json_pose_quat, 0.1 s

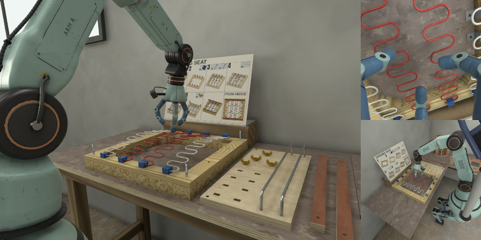R 451 32 118, -3 17 -99, 73 67 10, 63, tips 0 -48 147, 30 18 137, -31 18 138. Base. Camera -200 -458 283, 81 56 -18, 56 -83 -4
{"arm": {"position": [0.451, 0.032, 0.118], "rotation": [0.046, -0.398, -0.914, -0.073], "gripper": 0.063, "thumb": [0.000, -0.048, 0.147], "index": [0.030, 0.018, 0.137], "middle": [-0.031, 0.018, 0.138]}, "base": [0.000, 0.000, 0.000]}

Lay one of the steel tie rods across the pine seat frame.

{"arm": {"position": [0.451, -0.009, 0.118], "rotation": [0.044, -0.366, -0.928, -0.063], "gripper": 0.044, "thumb": [0.000, -0.036, 0.137], "index": [0.021, 0.012, 0.132], "middle": [-0.021, 0.012, 0.132]}}
